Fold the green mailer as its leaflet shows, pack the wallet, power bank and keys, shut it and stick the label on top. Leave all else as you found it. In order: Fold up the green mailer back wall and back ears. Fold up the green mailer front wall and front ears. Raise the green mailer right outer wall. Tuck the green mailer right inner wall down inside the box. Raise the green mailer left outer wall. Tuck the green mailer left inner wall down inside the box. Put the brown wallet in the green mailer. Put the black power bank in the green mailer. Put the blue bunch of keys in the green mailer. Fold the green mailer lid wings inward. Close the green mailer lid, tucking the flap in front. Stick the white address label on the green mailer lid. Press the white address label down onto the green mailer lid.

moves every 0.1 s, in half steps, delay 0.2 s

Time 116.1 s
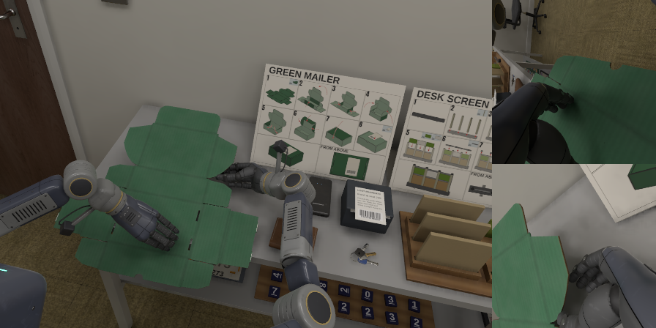C543 R497689440403521506515543589042t514518624i521576625m504575625r488575622l472578609e539676335 L455702398520586546422486561096t515513622i521395624m504394625r487394622l472396602e358672364

R487498488526480486500 L500510508467498507500m501499500
R484498485528478486500 L498512509470500504500t502495501
R477486478528476490500 L497514505483502498500t503494502
R469474470528474496500i501497500 L496514499498500490500
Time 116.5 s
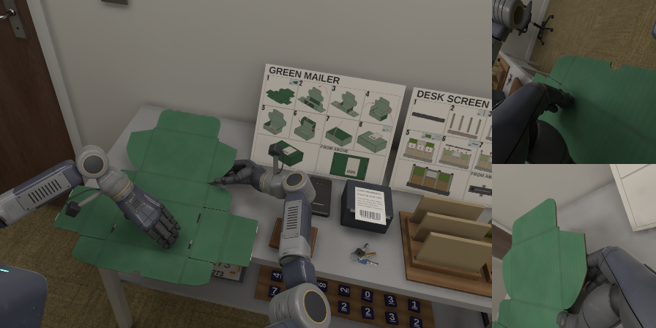C543 R495689438405531497504522597043t515518624i520577626m504575625r488575622l472578609e537678336 L455702399515596522422498562096t515513622i521395624m505393626r487394622l472396602e367669368

R465470463528474496500i501496500e501506496 L493516497503500487500i500499500m499500500
R467474460529476494500e506508490 L493516497505500485500
R472480457529478492500e507512486 L493516497509500484500t503494502
R480486453529478492500i501496499e507514484 L493514497513500483500t504495501
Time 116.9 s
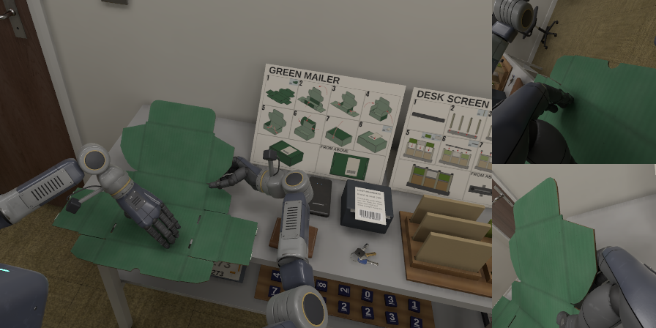C543 R490685432408536488488504599043t515518624i521577626m504575625r488575622l472578609e537679336 L455702399519596521422501563096t514513622i521395624m505393626r487394622l472396602e365671367

R485492452530478489500 L493514497514502481500
R489498451530480487500 L495516497514502481500
R492504453530480487500 L495516495514500481500t505496501
R492508455528480488500i499496500 L495516495516500480500
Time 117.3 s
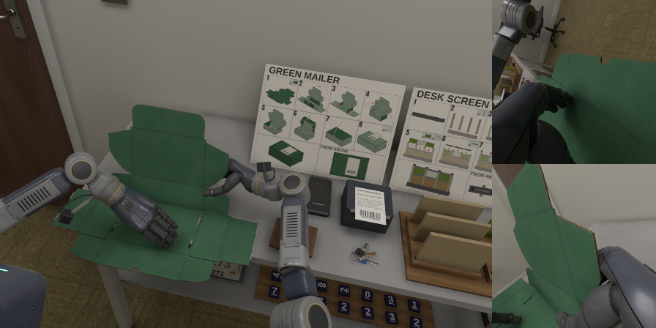C543 R486683422413546483472483595042t515518624i522576625m504575625r488575622l472578609e539682332 L454702399529590532422503563096t513512622i521393624m504393626r487394622l472396602e358676363

R493512457528480488500 L495516495516502478500t507496502i501502501
R493516459528480486500 L497516495516502480500
R494520462528480486500e505510487 L497516497513502483500t509495502i502502501
R494522464527480484500 L498514498507502486500t509496501
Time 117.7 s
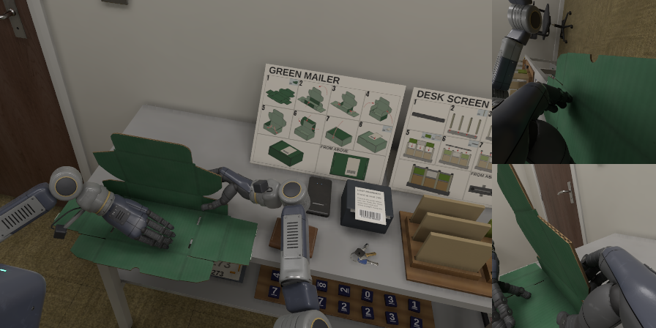C543 R485684412420558482457466584042t515518624i521575625m504575625r488575622l472578609e540687327 L453702398540580544423504563096t512512622i520393624m504393626r487394622l472396602e352684357

R493526469527482484500 L498514500506500490500t510496501i503502501e492522481
R494526475525484484500 L498514500506500490500t511496501
R497518484516490488500 L500512498503502493500t512497501i503502501
Ri500497500
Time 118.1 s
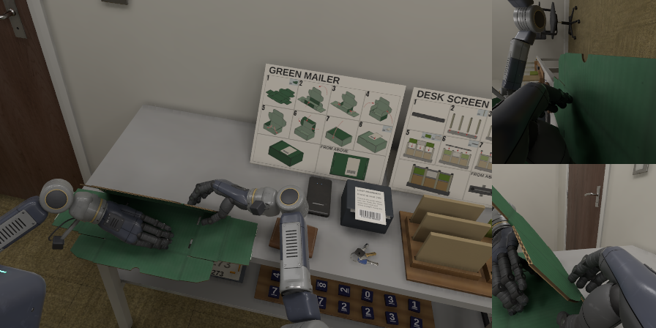C543 R484689405430570485441456568041t515518624i521574625m504575625r488575622l472578609e541689324 L453702398547571552423505563096t512512622i520394624m504393626r487394622l472396602e349690352

Lt513497501
hold
Li503503501
hold
Ri499496499 Lt511497501
R503496514494504501500t500498500i499498499m500502500r500502500l500502500 L500512500493500504500
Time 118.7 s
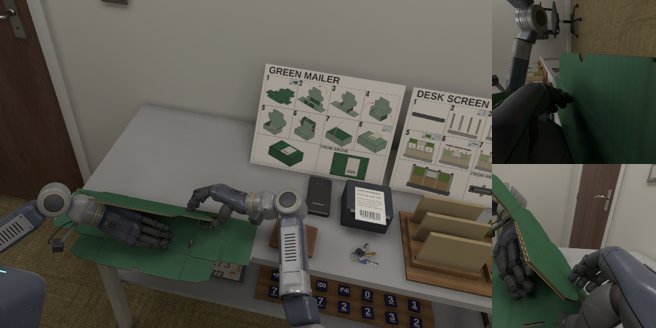C543 R484691403434574488437454562042t515518624i521576626m504575625r488575622l472578609e542690323 L453702398549568554423505564096t513512622i521394624m504393626r487394622l472396602e349692350

R513480542485516507500 L500512502488500511500t510496501
R520470563480526511500t500499500l500501500 L503512503483500516500i503503501
R514478564476526511500e496468529 L505512503478500521500t509497500
R508492558475526509500t500503500i501499500m500499500r500494500l500493500 L505512503474500522500t508497500
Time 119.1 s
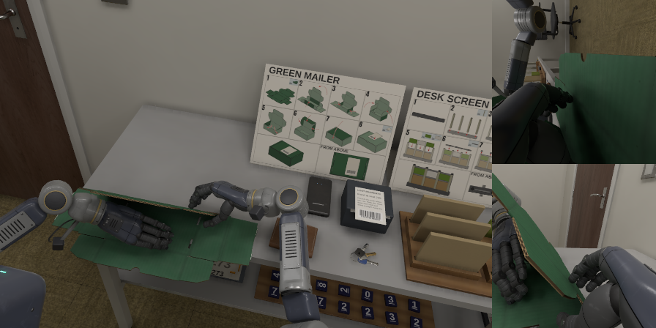C543 R485690407432572488441455567043t515517624i520575625m504576625r488577622l472579609e541688325 L453702398547571552423504564096t513512622i521394624m504393626r487394622l472396602e350689352

R511506549475528507500t501508499i501498500m500498499 L505512505474500522500i503505502
R518516535474526504500l500495500 L505512505476500522500t506497501
R533524519476524495500t500502500i500499500m500499500r500501500l500501500 L505512503476500522500
R542528503481524488500t500496501i500502501m500501501r500504500l500505500 L505514503476498522500t503496501i503505501
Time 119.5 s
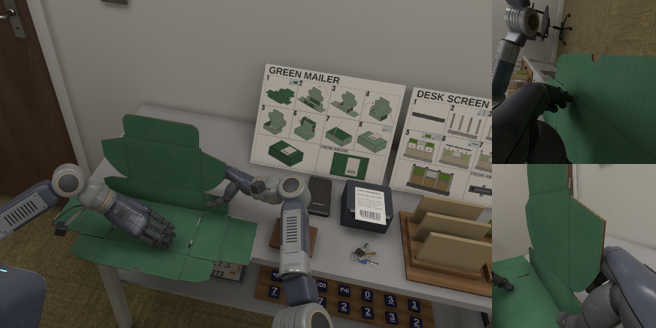C543 R488687420425565489459466584040t515520624i521574625m504576625r488573622l472574609e540683330 L454702399536585539423503564096t513512622i521393624m504393626r487394622l472396602e355681360

R549532489487522480500t499494501i500503501r500505500l500505500 L503514503478498519500t505496501i503505501
R547532480493516475500t500496500i500501500m500500501r500502500l500503500 L503514503478500519500t504496501e539470520
R540526475498512472500m500499500 L503514503478500521500t506496501i502506502
R526512470504508472500e530488461 L503514503483500516500t504496501i501509503
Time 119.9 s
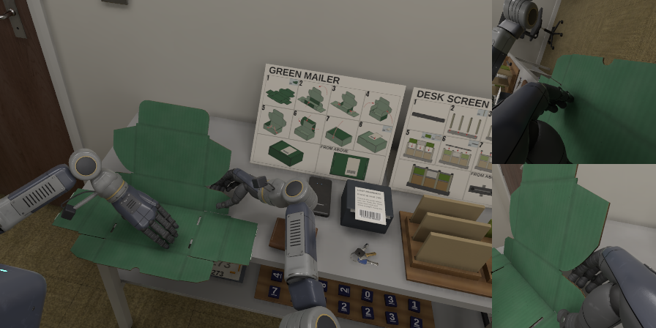C543 R496694422428569493473482594041t515520624i521575626m504576625r488575622l472577609e544682326 L454702399524594524422503563096t513512622i522394624m504393626r487394622l472396602e363674366

R508496463511504475500e530488459 L500514500490500508500t504496501i501511503m500501500
R493484459514500479500 Lt505496501i500510503
R483482459515498482500 Lt505495501i500511503
R476484464515498486500 Lt504494501i499511503
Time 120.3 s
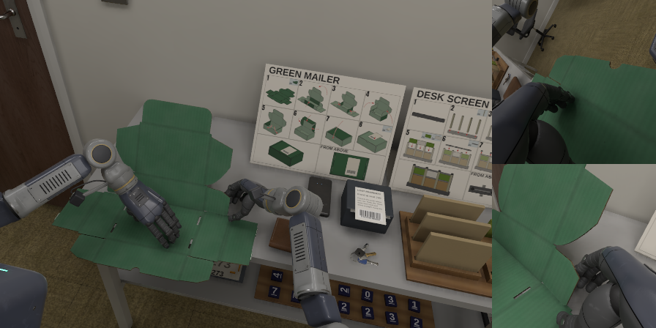C543 R503697414445583501476483596042t515518624i521575625m504575625r488575622l472578609e552680315 L455702400513598513422502563096t515513622i523396624m504394625r487394622l472396602e370668369

R471486470516498490500 Li499512503
R464488475517500494500
R459492480520500496500i500499501 Li499512502
R458494487520498496500
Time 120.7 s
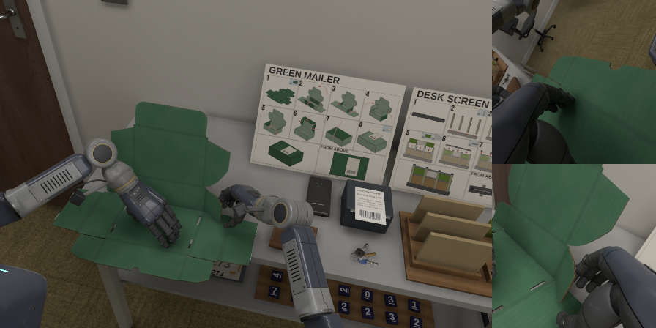C543 R499694408453588509473476593042t515518624i521575625m504575625r488575622l472578609e553682309 L455702399513598513422502563096t515512622i522397625m504394625r487394622l472396602e370668369

R460498494520498496500e496516491 Li499511502
R463502500521498495500
R464504506521498493500 Li499511503
R465506510521498493500
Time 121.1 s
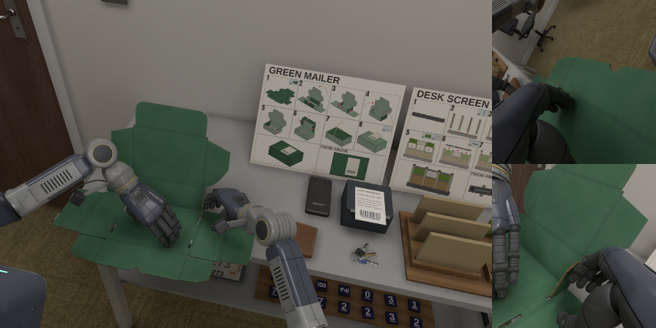C543 R490693406456587524471461588042t515518624i521574626m504575625r488575622l472578609e552687305 L455702399513598513423502563096t516512622i521398625m504394625r487394622l472396602e370668369

R468508513520498496500i501501499 Li499510502
R488506509518500496500
R525500493515506495500i501502499
R555498482512510497500e505514448 Li500509502
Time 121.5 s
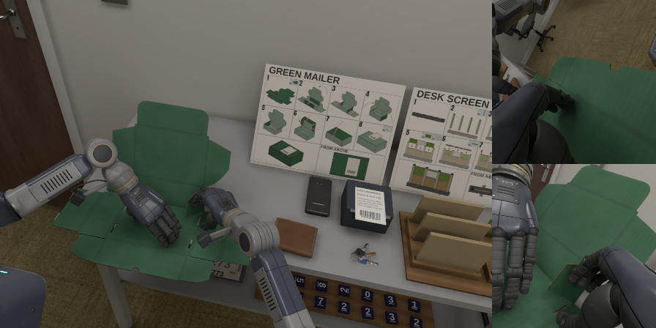C543 R484694408459584535469451581041t515518624i521574626m504575625r488575622l472578609e550691306 L455702399513598513423502563096t516512622i521399626m504394625r487394622l472396602e370668369

R566504486508514500500e503514448
R556506486506512501500e496518454 L497508503498494502500
R532502470506504501500i499500501e492520453 L497492507497486505500
R502496452508496500500e491520449 L499480513495476505500i500509502
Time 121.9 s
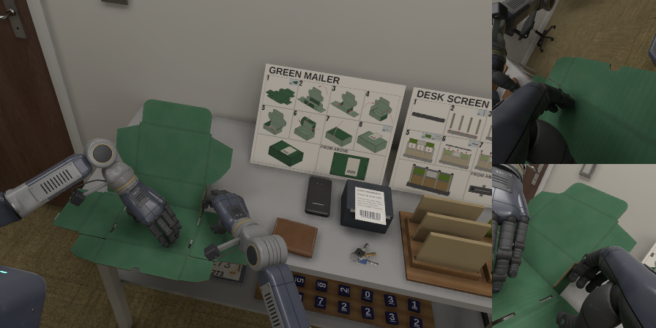C543 R494694406463581546473444578042t515518624i522576625m504575625r488575622l472578609e550694296 L455702399513598513423502563096t516512622i521399626m504394625r487394622l472396602e370668369

R469492435508488500500e487520450 L499476516495468503500t499500501
R445492426508482500500i500499500e482522455 L500482520496464501500t497503501i500491498
R430492425508478500500e479524460 L501492524498462500500i500487497
R425496426510476500500m500501500r500501500e475524462 L499500525498462500500t498503500
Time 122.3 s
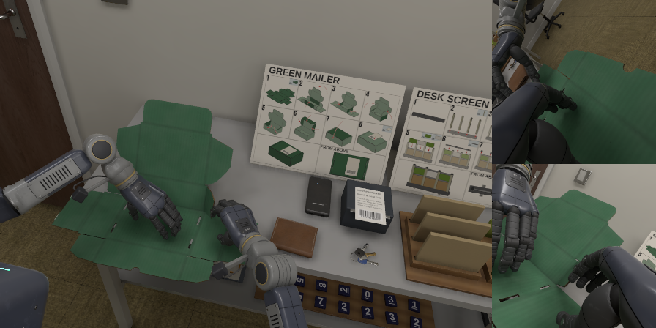C543 R495694397461578549472439574042t515518624i521576626m504575625r488575622l472578609e548699285 L455699402508599511414502550092t518508623i521408628m504394625r487394622l472396602e369665369

R423500429510478500500 L499502525500462500500
R422504431509478502500i500501500l500501500 L499504523500462500500
R418510436509478502500 L498508521498462500500i500499500
R422522443509480502500t500499501m500501500r500501500 L498516517498466500500
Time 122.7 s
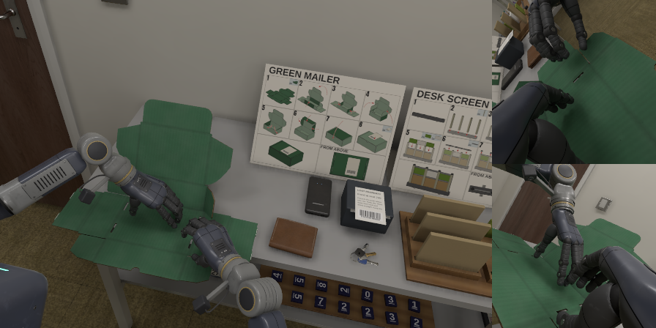C543 R479693381454574548461434564042t515518624i521575626m504576626r488576622l472578609e542705276 L455698407504599511403502523096t515512623i521395625m504394625r487394622l472396602e367665369

R429534458506484501500i500501500e478514476 L498528509498472500500e489506496
R444540477508490498500t500499500e499496488 L498530502498482500500e493506497
R463544500514500497500e509490494
R484540520518510496500t500501500i500499500m500499500r500499500l500499500e510492500 L498518500
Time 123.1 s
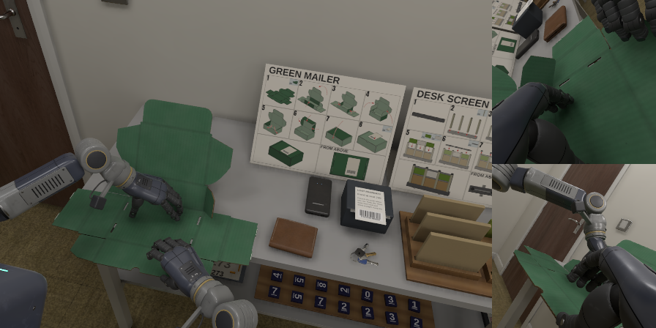C543 R463697369446570546454429554044t515517625i521576626m504576626r488577622l472579609e535710269 L455702411502600510400502498096t515512623i521396625m504394625r487394622l472396602e364665368

R499522531521516493500t500501500e510494506 Lm499500501
R506496529525516494500e508498507 Lt503498501i500498499
R506468517524514499500m500499500e500502502 Li500497499m498499501
R504450509521510504500e496504501 Lt503498501
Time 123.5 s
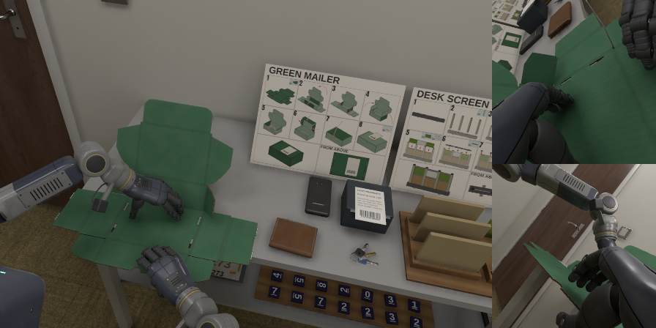C543 R458704372451565558454424547043t515518625i521576626m504576626r488576622l472578609e537708269 L455702411503599510400503495096t513513622i521396625m505394625r487394622l472396602e364665368

R506444511518506508500e497504507 Lt504498501
R510450516513504512500t499503500e490512510 Lt504498501
R509458521507504513500e478520511 Li500501500
R509466525505502513500t498507500e477522515 Lt505498501
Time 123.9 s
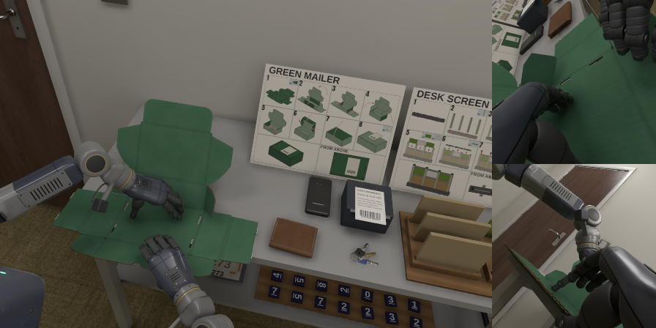C543 R459695376455554571459417537046t516515625i521576626m504575625r488576622l472578609e537709269 L455702411503599510400503495096t513513623i521394624m504394625r487394622l472396602e364666368

R513472530503502514500t497509499e480520521 Lt505498501
R514478536501502514500t497511499e479520527 Lt505498501
R513484540497502515500t497512499e480520531 Lm501501501
R513492540495502513500t496512499e485516534
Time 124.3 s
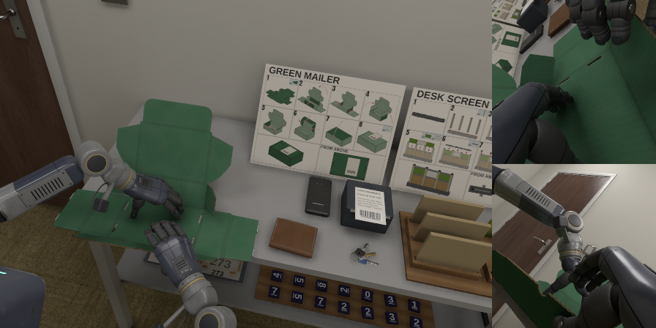C543 R462687382451546574470411535048t517513625i521576626m504575625r488576622l472578609e532714274 L455702412502599510400502495096t514512623i521395624m502393625r487394622l472396602e364665368

R514498544494500511500t496512498e492510537 Lm502502501
R514504544492498512500e500504537 Lt505499500
R517514541488496509500t495510498e507498533 Lm503503501
R517518531487496505500e507496525
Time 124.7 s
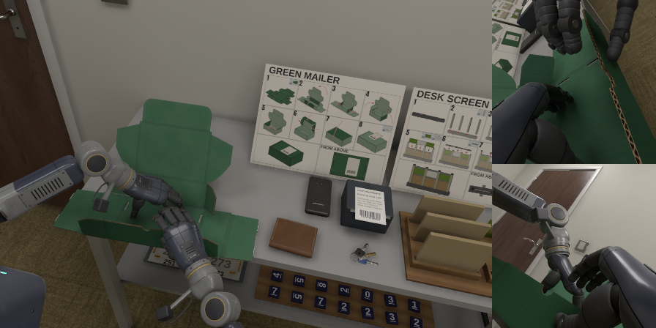C543 R464685389447544573478410538043t517517625i521575626m504575625r488576622l472578609e530715279 L455702412502599510400502495096t514511623i521395624m502392625r487394622l472396602e364665368

R510510518t494503499 Lt506499501
Rt494499500
R502502502500502500500t495497500 Lm503504501
Rt495495501
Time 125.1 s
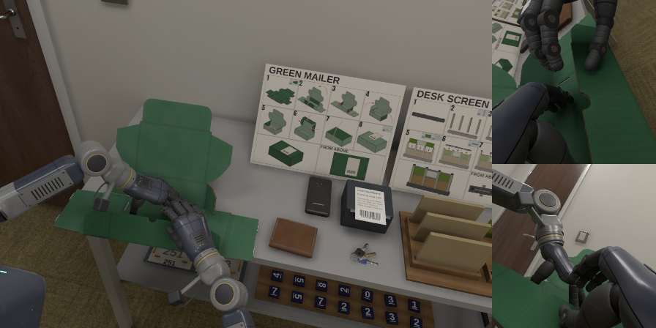C543 R467688395443547568481412544034t516527623i521575626m504575625r488576622l472578609e532714285 L455702412502599510400502494096t515512623i521395624m503392625r487394622l472396602e364665368

R500504502t496493501
R507498494496494499500t496492501
R520490477489480498500t497491501 Lm503505501
R532486460483472498500t497492501
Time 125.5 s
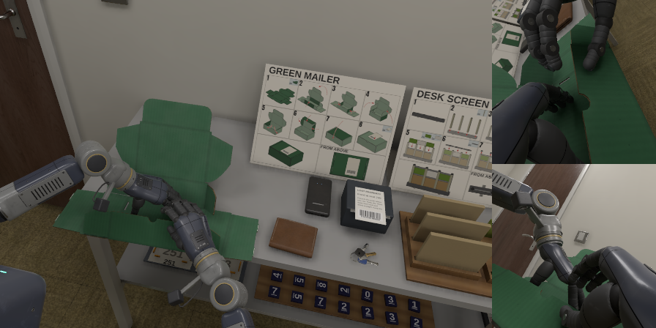C543 R467688396443546568482412544035t514526623i521575626m504575625r488576622l472578609e532715285 L455702412502599510400502494096t515512623i521395624m504392625r487394622l472396602e364665368

R538496451479470496500t498493501 Lm503505502
R538510449474472493500 Lm503506502
R534522450472476492500t500498500e543456480
R535526462474482491500t501501500e539458483 Lt504499500
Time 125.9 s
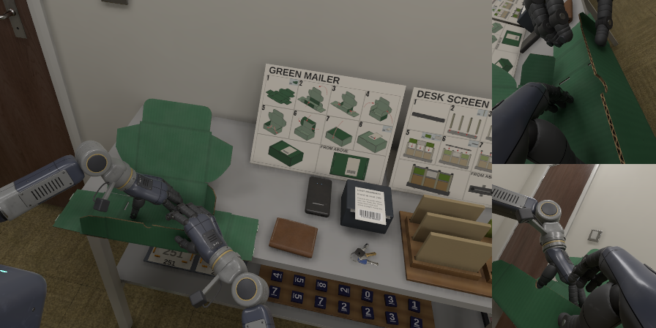C543 R474686386433555549470419551044t512516625i521575626m504575625r488576622l472578609e540708281 L455702412502599510400502494096t516512623i521395624m504393625r487394622l472396602e364665368

R542522485481492490500t503503500
R546516504489498488500
R545512511493500485500 Lm502506502
R536506515497500486500 Lt504498501m502507502
